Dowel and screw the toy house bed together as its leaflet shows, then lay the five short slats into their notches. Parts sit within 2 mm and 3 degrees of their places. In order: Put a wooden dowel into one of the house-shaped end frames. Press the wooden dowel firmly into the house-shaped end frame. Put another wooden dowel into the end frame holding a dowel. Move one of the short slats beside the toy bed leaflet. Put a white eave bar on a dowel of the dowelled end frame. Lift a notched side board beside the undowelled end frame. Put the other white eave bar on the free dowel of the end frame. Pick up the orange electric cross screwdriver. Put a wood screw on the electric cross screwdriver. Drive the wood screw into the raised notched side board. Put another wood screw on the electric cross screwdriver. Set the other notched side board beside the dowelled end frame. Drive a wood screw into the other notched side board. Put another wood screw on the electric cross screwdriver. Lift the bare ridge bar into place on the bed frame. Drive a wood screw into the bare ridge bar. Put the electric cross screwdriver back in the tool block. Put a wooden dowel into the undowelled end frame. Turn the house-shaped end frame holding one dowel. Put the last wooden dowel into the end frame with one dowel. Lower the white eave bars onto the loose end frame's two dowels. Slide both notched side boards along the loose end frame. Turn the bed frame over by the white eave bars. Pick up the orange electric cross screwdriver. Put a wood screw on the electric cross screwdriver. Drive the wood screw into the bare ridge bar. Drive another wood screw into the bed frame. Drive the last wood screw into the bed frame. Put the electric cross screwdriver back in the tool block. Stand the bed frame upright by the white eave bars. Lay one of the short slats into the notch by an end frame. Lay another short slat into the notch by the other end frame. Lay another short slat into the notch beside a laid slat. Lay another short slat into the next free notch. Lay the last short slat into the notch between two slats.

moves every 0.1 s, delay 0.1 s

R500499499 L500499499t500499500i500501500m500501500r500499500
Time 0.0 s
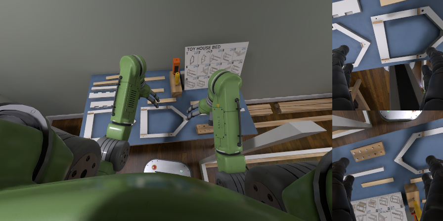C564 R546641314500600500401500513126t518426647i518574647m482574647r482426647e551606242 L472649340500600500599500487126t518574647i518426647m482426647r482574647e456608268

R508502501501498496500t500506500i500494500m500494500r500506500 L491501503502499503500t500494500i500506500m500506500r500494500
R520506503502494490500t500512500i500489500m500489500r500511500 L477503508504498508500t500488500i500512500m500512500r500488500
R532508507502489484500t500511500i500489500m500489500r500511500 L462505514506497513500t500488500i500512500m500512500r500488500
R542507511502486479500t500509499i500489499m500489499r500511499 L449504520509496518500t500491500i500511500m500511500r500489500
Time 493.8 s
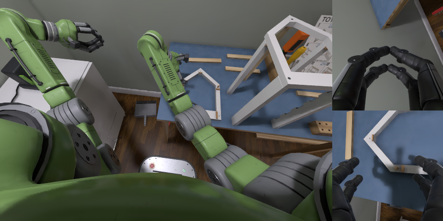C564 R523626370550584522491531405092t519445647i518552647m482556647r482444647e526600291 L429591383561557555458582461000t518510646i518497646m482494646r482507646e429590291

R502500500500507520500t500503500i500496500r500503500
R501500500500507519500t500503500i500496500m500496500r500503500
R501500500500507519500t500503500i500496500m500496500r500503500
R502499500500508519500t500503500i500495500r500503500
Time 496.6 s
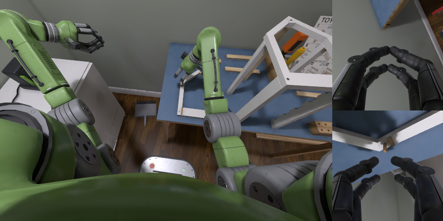C564 R522633370472594519443500418018t519479647i518513647m482519647r482479647e547601287 L429591383561557555458582461000t518510646i518497646m482494646r482507646e429591292

R500501499t500505500i500494500m500494500r500506500
R500502499t500505500i500495500m500494500r500506500
Rt500505500m500494500r500506500
R501502499500499501500t500505500m500494500r500506500
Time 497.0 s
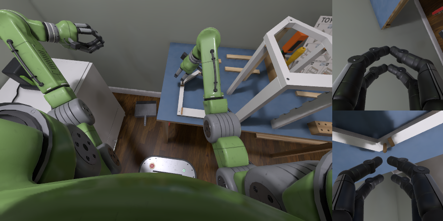C564 R522633371472594519443500418004t519486647i518506647m482512647r482486647e547602287 L429591383561557555458582461000t518510646i518497646m482494645r482507646e429591292

R501502499t500505500m500494500r500507500
R500502499t500505499m500495499r500507499
R500501499t500505499
R500501499501500500500t500502500i500498499m500497499r500503499
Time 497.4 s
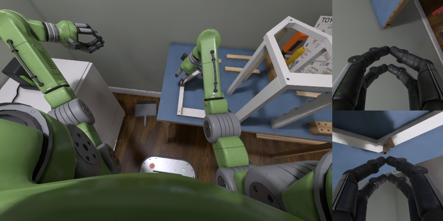C564 R522634371471594519444499417000t519491647i518505647m482507647r482492647e547602287 L429591383561557555458582461000t518510646i518497646m482494645r482507646e429591292

R501501499t500512494i500482490m500481490r500518490
R501502499t500504498i500492496m500491496r500509496
R501502499i500494497m500493497r500506497
R500502499t500502499i500495498m500494498 Lm500504499
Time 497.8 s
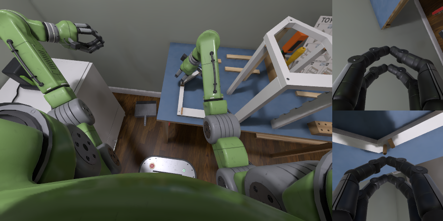C564 R522635371471594519444500417000t519492646i518504646m482505647r482494647e547603286 L429591383561557555458582461000t518510646i518497646m482494645r482507646e429591292

Ri500495498
hold
Rr500506498
Ri500496498m500494497
Rm500495497r500505498
R501501499
R501503499t500502499
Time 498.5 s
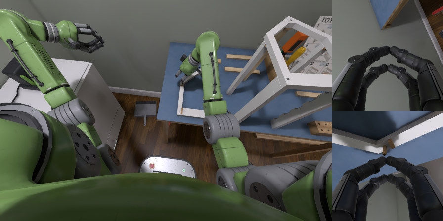C564 R521636371471594519444500417000t519492646i518504647m482505647r482493647e547603286 L429591383561557555458582461000t518510646i518497646m482494646r482507646e429591292

R501503499500501500500
hold
R500501499500500500500
R500503499m500495498
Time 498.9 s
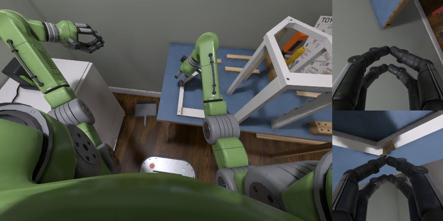C564 R522637371472594519443500418000t519491646i518504646m482506647r482493647e547604286 L429591383561557555458582461000t518510646i518497646m482494646r482507646e429591292

R501504499
R501505499
R500506499t500502499r500504498
R500508499t500510495i500484491m500484491r500516491
